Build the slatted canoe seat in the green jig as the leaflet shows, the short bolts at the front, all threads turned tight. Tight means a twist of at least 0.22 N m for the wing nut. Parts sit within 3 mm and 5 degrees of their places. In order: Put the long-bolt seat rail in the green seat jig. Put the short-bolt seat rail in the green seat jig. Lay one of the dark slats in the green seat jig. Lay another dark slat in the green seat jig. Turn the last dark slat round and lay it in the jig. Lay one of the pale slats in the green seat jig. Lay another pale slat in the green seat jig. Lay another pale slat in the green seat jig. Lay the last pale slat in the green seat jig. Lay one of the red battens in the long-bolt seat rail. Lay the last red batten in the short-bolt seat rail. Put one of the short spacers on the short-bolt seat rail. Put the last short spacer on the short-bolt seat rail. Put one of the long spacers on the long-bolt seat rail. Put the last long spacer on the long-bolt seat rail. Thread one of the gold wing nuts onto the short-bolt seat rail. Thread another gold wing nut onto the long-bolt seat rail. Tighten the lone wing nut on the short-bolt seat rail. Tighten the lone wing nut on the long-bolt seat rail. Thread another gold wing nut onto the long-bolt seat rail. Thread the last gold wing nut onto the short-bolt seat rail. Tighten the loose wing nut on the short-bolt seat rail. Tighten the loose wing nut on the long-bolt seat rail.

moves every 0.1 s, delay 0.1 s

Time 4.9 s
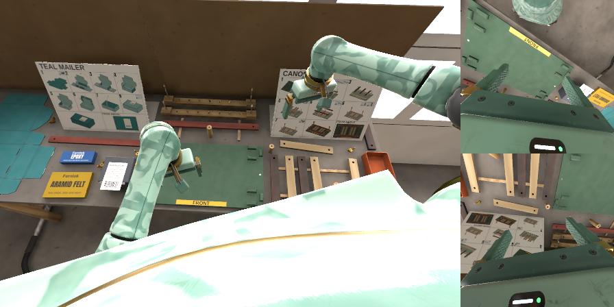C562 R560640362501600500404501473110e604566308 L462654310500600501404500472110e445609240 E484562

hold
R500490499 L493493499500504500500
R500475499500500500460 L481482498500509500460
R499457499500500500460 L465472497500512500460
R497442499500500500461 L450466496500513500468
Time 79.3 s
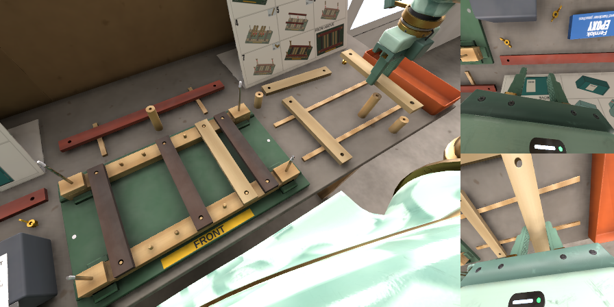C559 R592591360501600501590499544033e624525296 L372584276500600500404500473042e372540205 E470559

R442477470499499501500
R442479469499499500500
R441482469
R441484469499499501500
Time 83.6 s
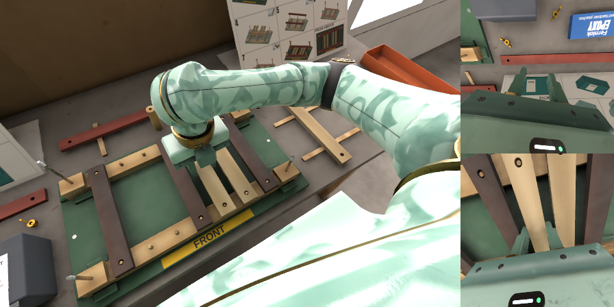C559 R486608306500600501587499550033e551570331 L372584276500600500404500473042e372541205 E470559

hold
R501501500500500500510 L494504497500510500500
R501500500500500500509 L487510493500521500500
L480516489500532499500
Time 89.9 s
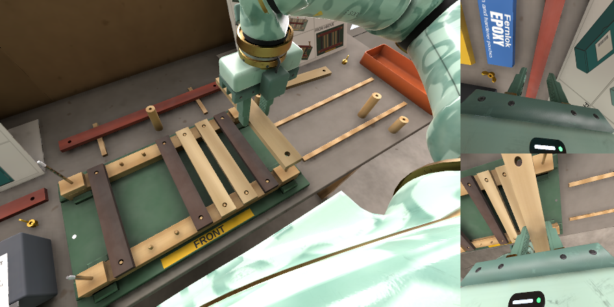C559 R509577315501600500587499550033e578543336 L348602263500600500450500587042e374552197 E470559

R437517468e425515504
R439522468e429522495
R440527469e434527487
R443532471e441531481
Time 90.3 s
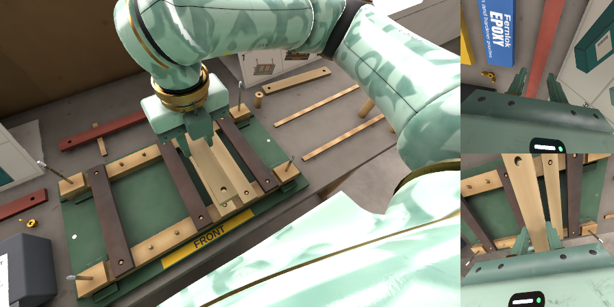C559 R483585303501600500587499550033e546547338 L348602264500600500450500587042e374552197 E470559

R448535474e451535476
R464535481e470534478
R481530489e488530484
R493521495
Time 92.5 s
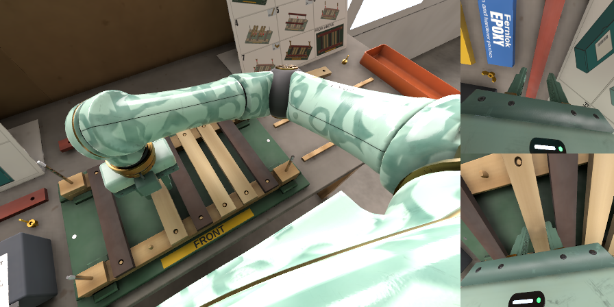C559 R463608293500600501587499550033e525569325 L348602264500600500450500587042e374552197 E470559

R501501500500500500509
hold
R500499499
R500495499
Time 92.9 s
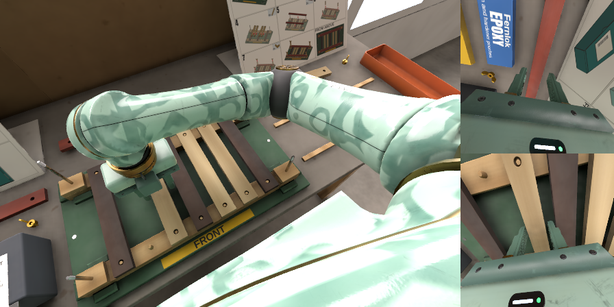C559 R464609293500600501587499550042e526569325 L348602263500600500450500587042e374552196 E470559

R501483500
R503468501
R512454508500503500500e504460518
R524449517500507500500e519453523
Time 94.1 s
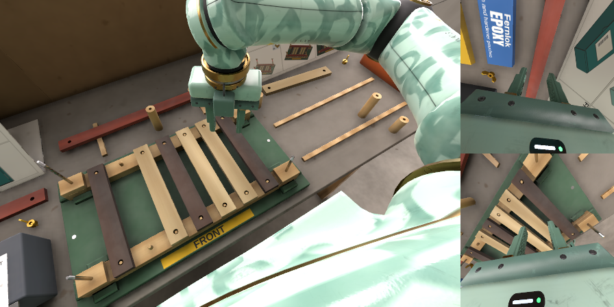C559 R502589321499600500599501487042e571548337 L348602263500600500450500587042e374552196 E470559

R549512552500528499500
R547512553500527499500
R546512554500525500500
R545512556500524500500
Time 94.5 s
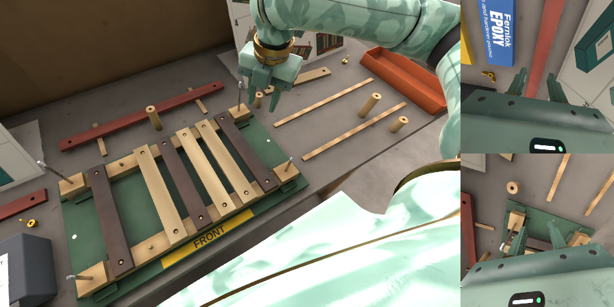C559 R522594343500600500586500449042e592548329 L348603264500600500450500587042e374552197 E470559

R543512557501523499500
R542512557501523499500
R540511557501523500500
R538511556501522500500
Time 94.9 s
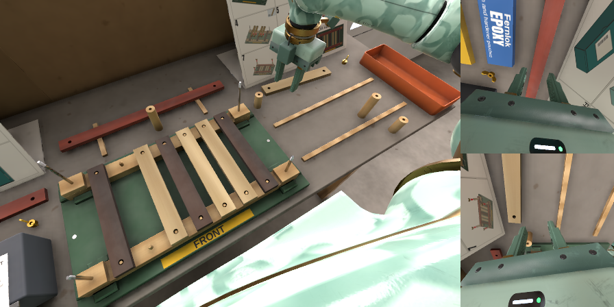C559 R540599366500600499564500423042e599547325 L348603264500600500450500587042e374552197 E470559

R530510545500518500500
R521507532500513499500
R511503517501507499500
hold
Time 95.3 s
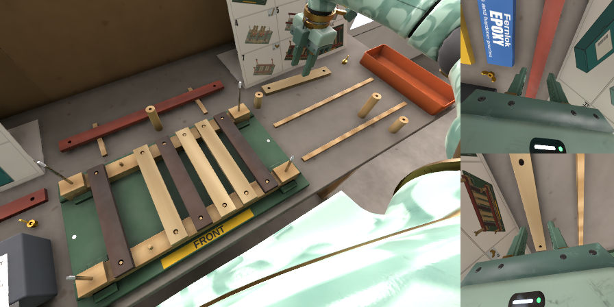C559 R553603385499600499542499409042e595549327 L348602264500600500450500587042e374552196 E470559

hold
hold
R500500500
hold
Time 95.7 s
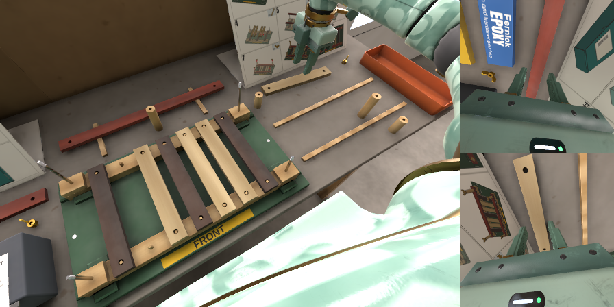C559 R554603387500600500540500408042e595549327 L348603264500600500450500587042e374552197 E470559

hold
R500513499
R500525499
R500530499
R500526499
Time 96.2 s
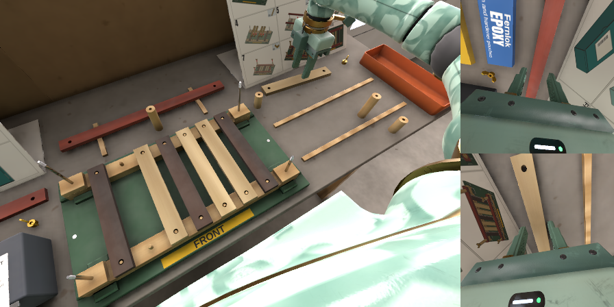C559 R554608387500600500540500408042e594551327 L348603264500600500450500587042e374552197 E470559

R500516499
hold
hold
R501499500500501500460
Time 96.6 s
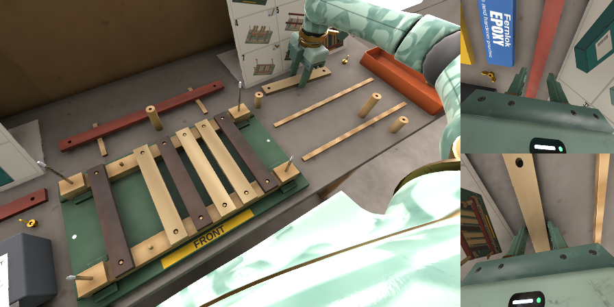C559 R554616387500600500540500408042e593554327 L348602264500600500450500587042e374552197 E470559

R501500500500501500460
R500500500500500500467
hold
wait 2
R500484499
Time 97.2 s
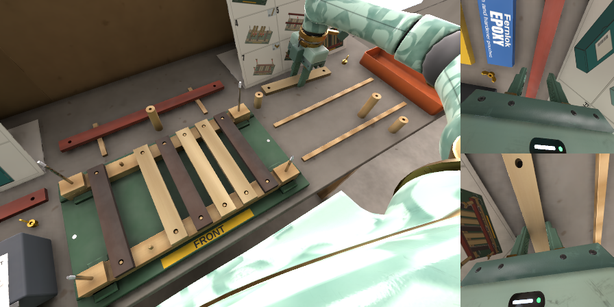C559 R554616387500600500540500408033e593554327 L348603264500600500450500587042e374552197 E470559

R499467498
R492450494
R484443488500502500500
R471446479500509500500
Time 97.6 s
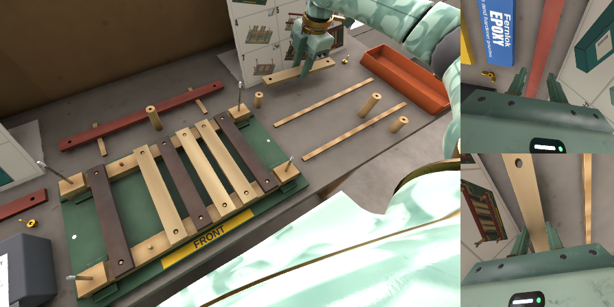C559 R552604386500600500539500408033e595550327 L348602264500600500450500587042e374552197 E470559

R460456472499517500500
R452467466499520500500
R447475463499520500500
R445481461499519500500
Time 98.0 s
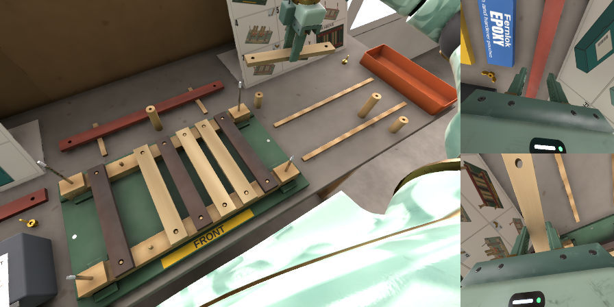C559 R537585375500600501520501402033e592542330 L348603264500600500450500587042e374552197 E470559

R444485460499519501500
R445489458499520501500
R446492457499520500500
R447495454499520500500
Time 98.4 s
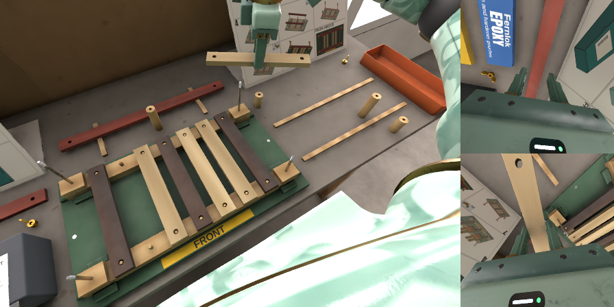C559 R514579359500600500492500400033e581537335 L348603264500600500450500587042e374552197 E470559

R449498453500520501500
R451502451500520501500
R453505449499520501500
R455508448499520501500
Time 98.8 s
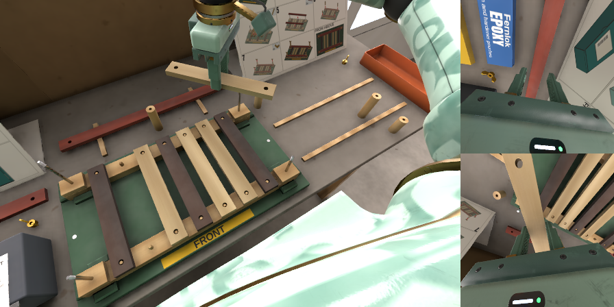C559 R493578340500600501464501407033e565532339 L348602264500600500450500587042e374552197 E470559

R456511447499520501500e449495499
R458514446499520501500e448499496
R460517444499519500500e446501492
R461519444500517501500e445503488
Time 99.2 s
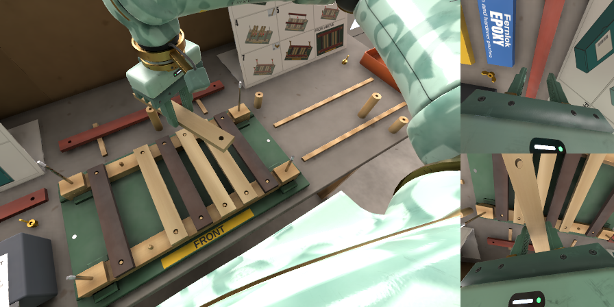C559 R475583318500600500438500421033e544529339 L348602264500600500450500587042e374552197 E470559

R462521445500515501500e445505483
R463524447499517501500e447508479
R466527452499518501500e452511477
R477528466499514501500
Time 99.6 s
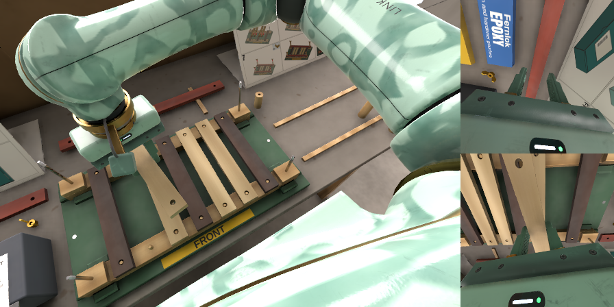C559 R459592296501600501421501439033e521530332 L348602264500600500450500587042e374552197 E470559

R487526481499508501500
R495519493499504501500
R499511498
R500504499
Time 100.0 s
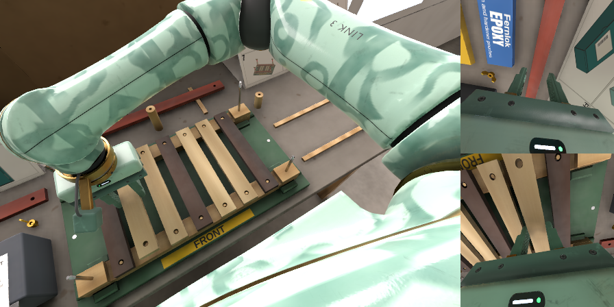C559 R452602287500600500413500450033e511536327 L348602264500600500450500587042e374552197 E470559

hold
hold
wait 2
R500500500
R500502500501500500500
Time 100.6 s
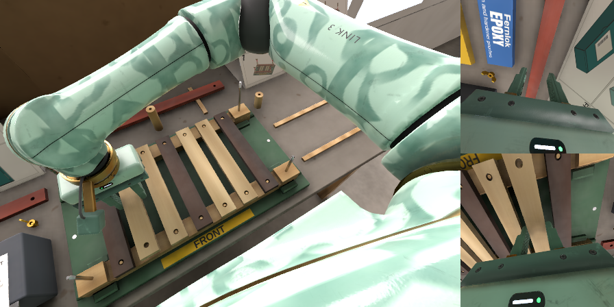C559 R452603287500600500413500451033e511537327 L348602264500600500450500587042e374552197 E470559

R500505500
R500505499
R500505500
R500505500
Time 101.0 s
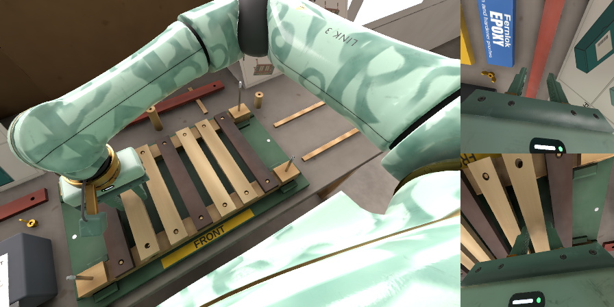C559 R452605287500600501413500451033e511538326 L348602264500600500450500587042e374552197 E470559

R501505500
R501505499
R501505500
R500503500
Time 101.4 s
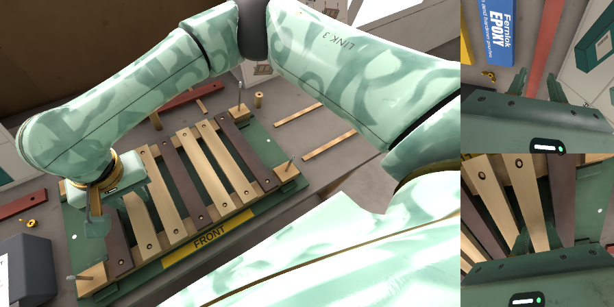C559 R452608287500600501413500451033e511539326 L348602264500600500450500587042e374552197 E470559

hold
hold
R500502500500500500510
R500501500500500500509
hold
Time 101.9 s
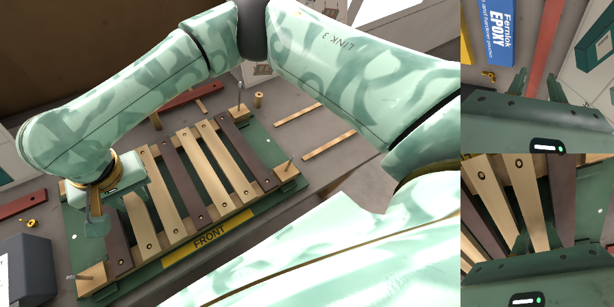C559 R452608287500600501413501451043e511540326 L348602264500600500450500587042e374552197 E470559

R500497499
R501484500
R501469502500499500500
R499455512500495500500e507473505
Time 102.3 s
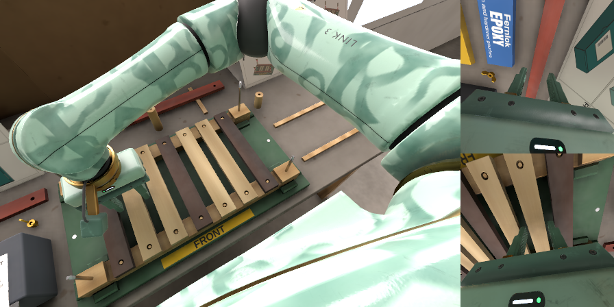C559 R452604287500600501413500451042e511538326 L348602264500600500450500587042e374552197 E470559

R498447524500488500497e511473506
R496452540500473500500e516485509
R495463553500458500500e516499509
R494476563500453499500e513511508
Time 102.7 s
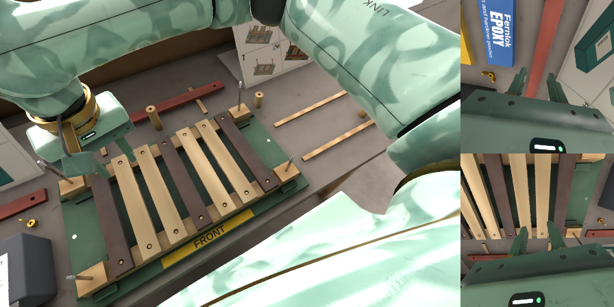C559 R451584299499600500430500428039e515528329 L348602264500600500450500587042e374552197 E470559

R493484567501453500500
R492493568501453500500
R492499568501452500500
R493510566501451500500
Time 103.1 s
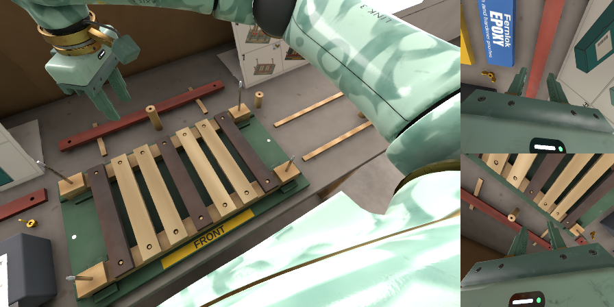C559 R448578327500600499492499400039e519533331 L348602263500600500450500587042e374552196 E470559

R494522561501452501500
R496539547501466501500
R498551532502483500500
R499548516502494500500
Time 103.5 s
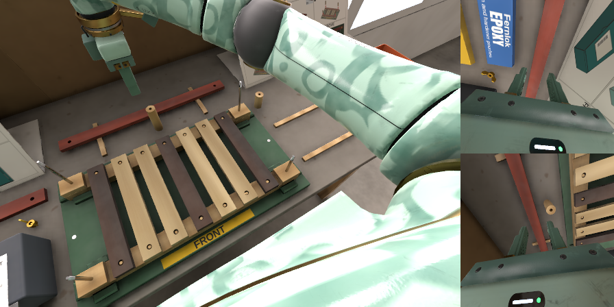C559 R445589349500600498547499412039e514544327 L348602263500600500450500587042e374552196 E470559

R499537505
R499520500
R500508500
hold
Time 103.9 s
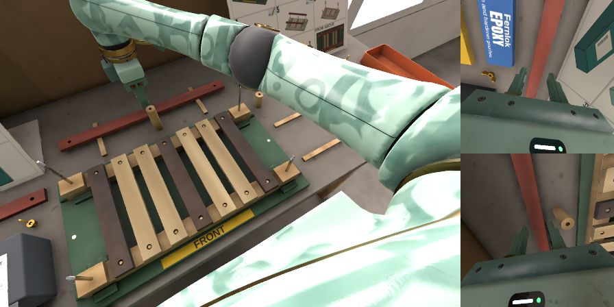C559 R445602352500600500550500413039e512552325 L348602263500600500450500587042e374552196 E470559

hold
hold
R500512500500500500504
R500524500
R501529500
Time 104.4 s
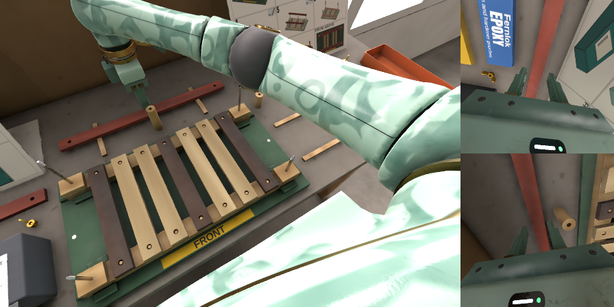C559 R445604352500600500550500413043e512553324 L348602263500600500450500587042e374552197 E470559

R501524500
R500514500
R500504500
hold
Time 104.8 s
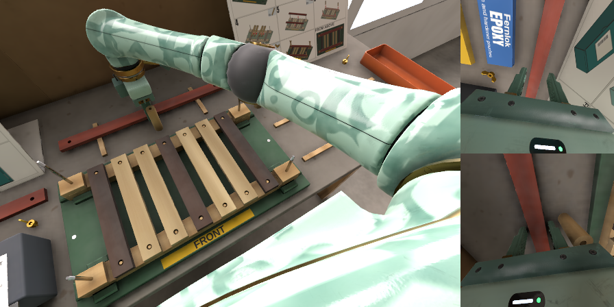C559 R445614352500600500550500413043e511557322 L348602263500600500450500587042e374552196 E470559

R501500500500501500460
R500500499500501500460
R500500499500500500460
hold
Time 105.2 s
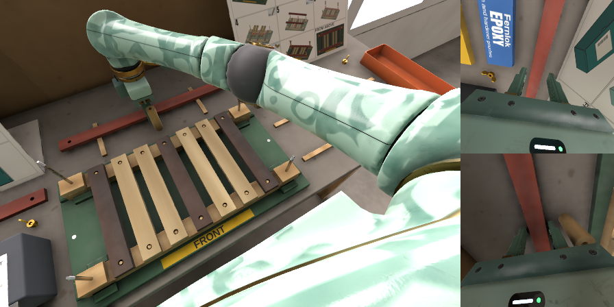C559 R445614352500600500549500413043e511557322 L348602263500600500450500587042e374552196 E470559

hold
R500499500500500500469
hold
hold
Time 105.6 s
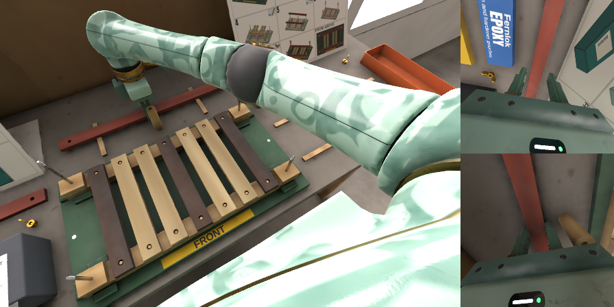C559 R445614352500600500549500413031e511557322 L348602263500600500450500587042e374552196 E470559

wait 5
R501498499
hold
hold
hold
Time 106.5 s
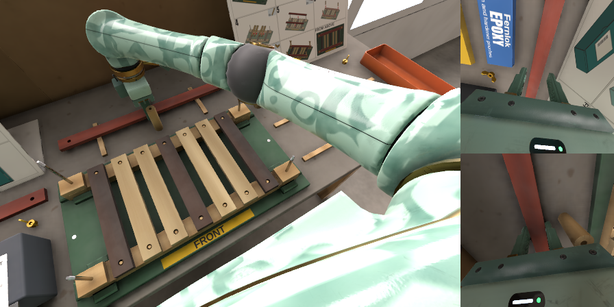C559 R445614352500600500549500413031e511557322 L348602263500600500450500587042e374552196 E470559

R500485500
R501468499
R502450498
R503440496
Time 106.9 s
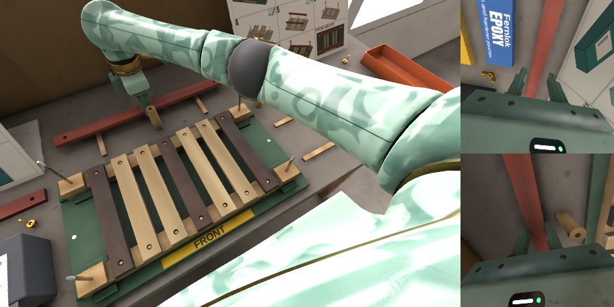C559 R445607352500600500549500413031e512555323 L348602263500600500450500587042e374552196 E470559

R505434492500500500500
R509437485
R517449471
R524465458
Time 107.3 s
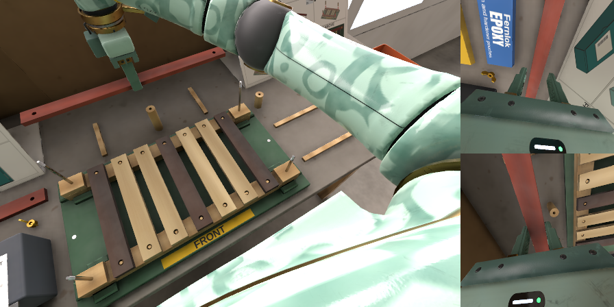C559 R447582349499600501549501413031e515543328 L348602263500600500450500587042e374552196 E470559

R530486449
R531502447
R526510456
R518510469
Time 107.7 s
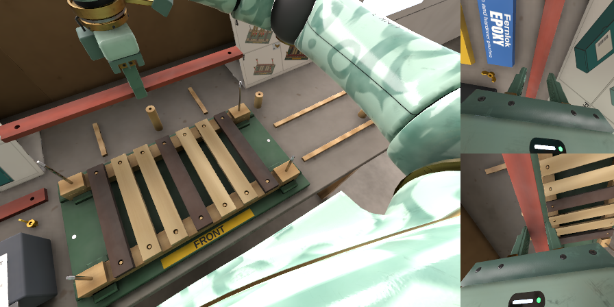C559 R458574329499600501549502413031e528538335 L348602263500600500450500587042e374552197 E470559

R509509483
R504508494
R501504499
hold
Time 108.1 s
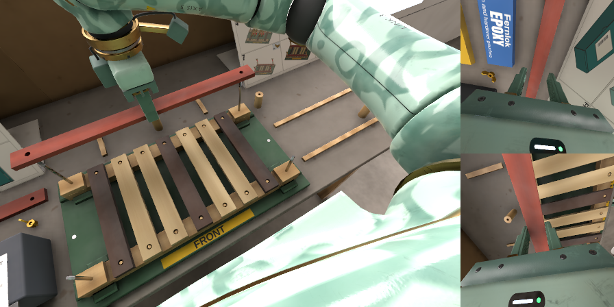C559 R463578321500600500549500413031e531540336 L348602263500600500450500587042e374552196 E470559

R500499499
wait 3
R500502499
R499504499
R499505499
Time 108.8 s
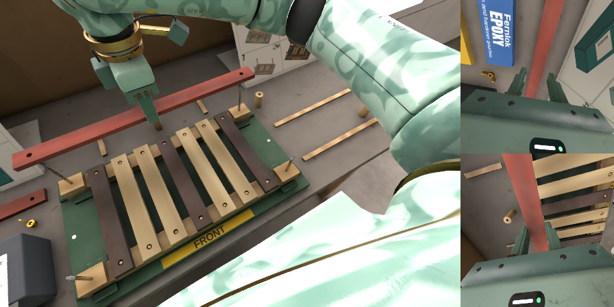C559 R462579321500600500549500413031e531540336 L348602263500600500450500587042e374552196 E470559

R500505499
R501505499
R501505500
R500505500
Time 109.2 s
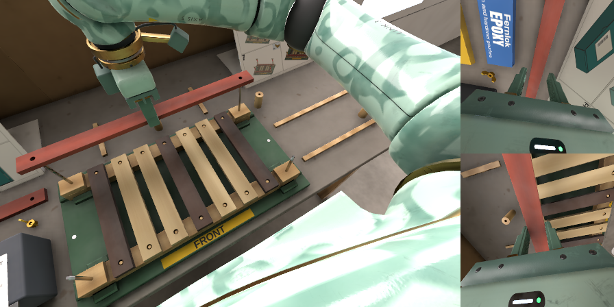C559 R462582321500600500549500413031e531542336 L348602263500600500450500587042e374552196 E470559

R500505500
R500505499
R501505499
R501505499
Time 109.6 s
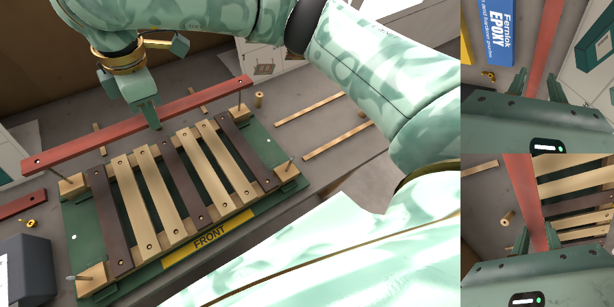C559 R462584321500600500549500413031e531544335 L348602263500600500450500587042e374552196 E470559

R500505500
R500503500
hold
hold
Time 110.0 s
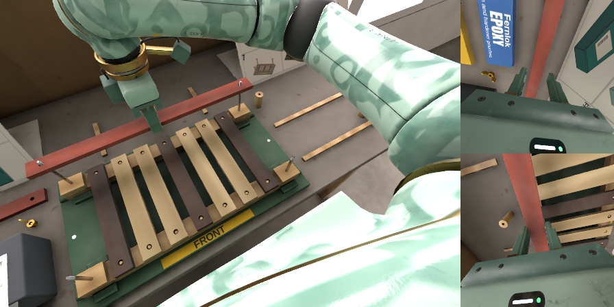C559 R462586321500600500549500413031e531546335 L348602263500600500450500587042e374552196 E470559

R501511499
R500523500e502522496
R500528500e502527494
R500527500
